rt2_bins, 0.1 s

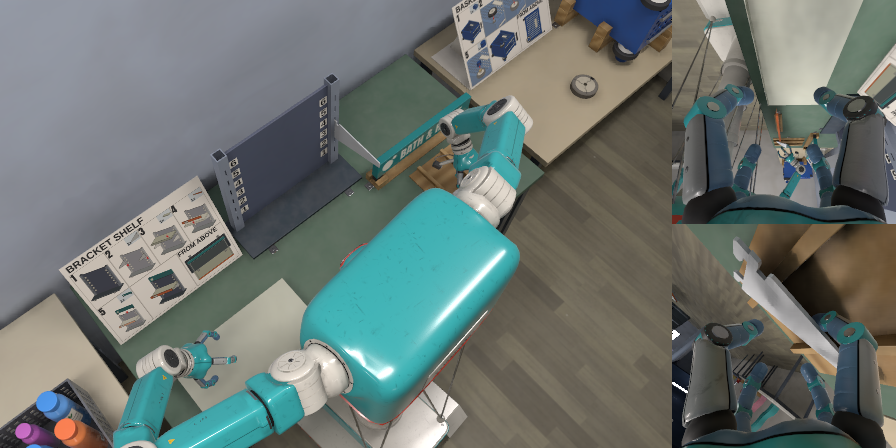R 167 -577 62, -66 15 -74, -9 -99 -13, 59, tips 0 -36 123, 43 0 124, 0 36 124, -36 0 123. L 284 330 258, -5 -49 -87, 77 53 -35, 80, tips 0 47 124, 47 0 123, 0 -47 123, -47 0 123. Base. Camera -205 453 1788, 31 -34 -89, -73 -69 1

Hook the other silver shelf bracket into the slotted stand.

0 124 126 132 136 119 130 136 128 128 128 127 128 128 128 128 128 128 128 128 128 128 128 128 128 128 93 128 128 128 128 128 128 128 128 128 128 128 128 128 128 128
